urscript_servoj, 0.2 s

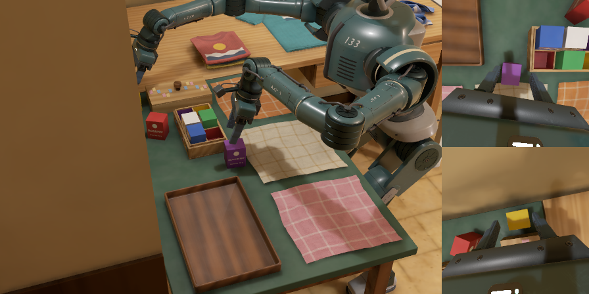R joints 92 32 -87 56 -103 69 -155, 702 -265 111, 47 0 -88, 3 -100 1, 69. L joints 99 35 -91 109 81 -82 64, 480 93 109, 32 -7 -95, -20 -98 1, 62. Torso joints 263. Base. Camera 834 1271 1062, -20 -75 -63, -96 29 -3
servoj([1.6092, 0.5500, -1.5140, 0.9846, -1.7959, 1.2083, -2.7038]) # right
rq_move(96) # right
servoj([1.7212, 0.6113, -1.5945, 1.9046, 1.4132, -1.4340, 1.1108]) # left
rq_move(111) # left
set_torso([0.263])
set_base([0.000, 0.000, 0.0000])

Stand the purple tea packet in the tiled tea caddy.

servoj([1.6110, 0.5498, -1.5135, 0.9840, -1.7952, 1.2100, -2.7045]) # right
servoj([1.7384, 0.6092, -1.6087, 1.9131, 1.4236, -1.4564, 1.1905]) # left
set_torso([0.262])
set_base([0.000, 0.000, -0.0001])
